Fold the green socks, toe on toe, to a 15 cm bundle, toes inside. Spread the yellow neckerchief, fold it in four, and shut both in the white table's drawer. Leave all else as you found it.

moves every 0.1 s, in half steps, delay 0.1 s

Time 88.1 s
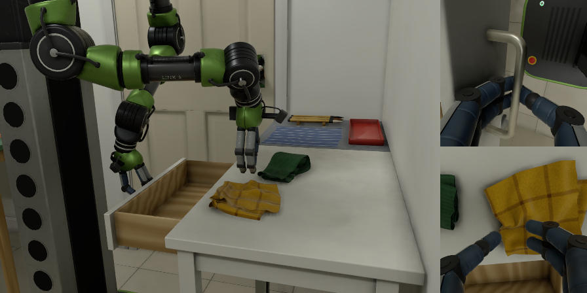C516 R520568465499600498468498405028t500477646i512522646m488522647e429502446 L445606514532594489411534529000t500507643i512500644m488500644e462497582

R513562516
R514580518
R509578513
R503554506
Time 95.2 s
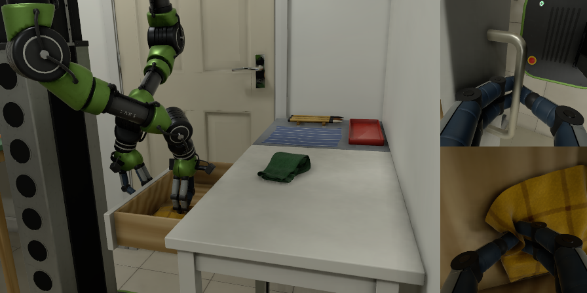C516 R478607494494598483469482407000t500498644i512510646m488510646e416502445 L445606514532594489411534529000t500507643i512501644m488501645e461497582

Rt500479502i500512501m500512501 Lm500514491
Rt500477502i500515501m500514501
Rt500488501i500509501m500508501
Rt500496500
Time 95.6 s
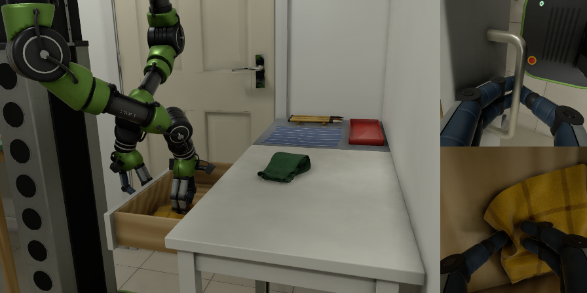C516 R478607494494598483469482407021t500480645i512519647m488519646e416502445 L445606514532594489411534529000t500507643i512501644m488501644e461497582

hold
R502488508t500501500
R506468523
R513440536502502498500
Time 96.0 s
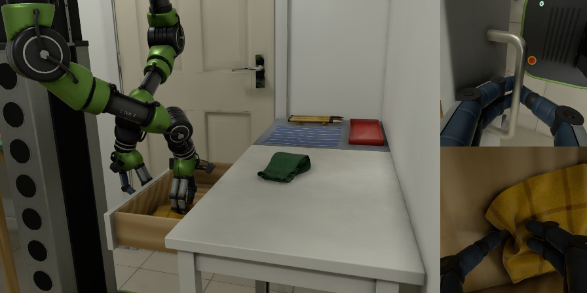C516 R478607494494598483468482407029t500476645i512522647m488522647e416502445 L445606514532594489411534529000t500507643i512501644m488501644e461497582

R515414538504506497500
R520394531504510497500
R525382526504512497500
R537378523504512497500 Li500516491m500515491
